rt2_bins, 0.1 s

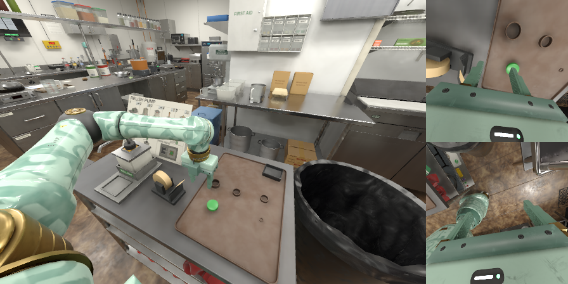R 355 -446 298, 0 0 -100, 0 -100 0, 110. L 431 262 94, 0 0 -100, 13 -99 0, 57. Base. Head 31 34. Camera 160 46 497, 71 43 -56, 52 -85 0

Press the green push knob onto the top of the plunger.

0 128 128 128 128 128 128 0 125 115 119 128 128 128 123 128 128 128 128 128
